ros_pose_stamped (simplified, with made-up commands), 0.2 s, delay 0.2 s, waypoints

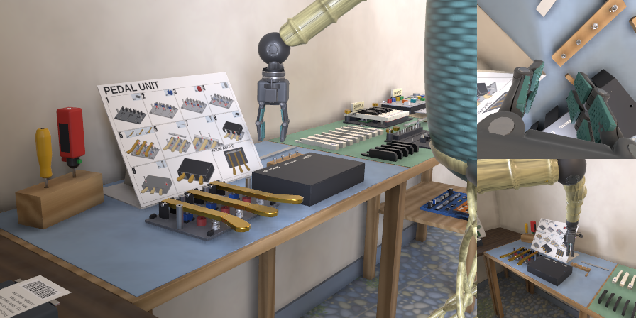R 785 -395 104, 0 1 -100, -88 -48 0, 47. Camera -124 826 432, 62 -74 -26, -76 -65 0
pose: {position: {x: 0.7852, y: -0.3953, z: 0.1044}, orientation: {x: -0.861, y: 0.509, z: 0.004, w: 0.004}}
gripper: {position: 0.0468}

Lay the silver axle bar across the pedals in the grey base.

pose: {position: {x: 0.8420, y: -0.4783, z: 0.1044}, orientation: {x: -0.794, y: 0.608, z: 0.000, w: 0.002}}
gripper: {position: 0.0467}
